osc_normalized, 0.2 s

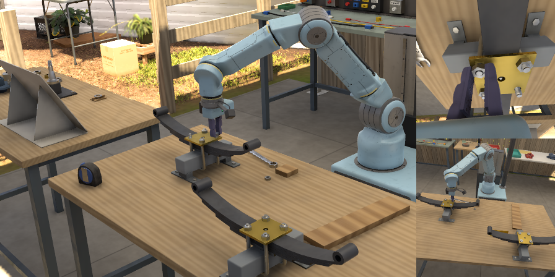R 529 -278 128, 0 -1 -100, 99 12 0, 16. Camera 1645 1115 824, -57 -73 -37, -77 64 -7

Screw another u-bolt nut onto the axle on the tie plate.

[-0.004, -0.020, -0.001, 0.006, 0.005, -0.667, 1.00]
